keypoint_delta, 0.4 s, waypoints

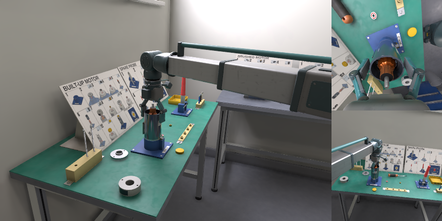R -44 361 878, 0 100 0, 78 0 -63, 84. Base. Camera 500, 1 35 94, 100 -2 0

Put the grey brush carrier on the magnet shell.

R500490498496500504503500498 B500500500
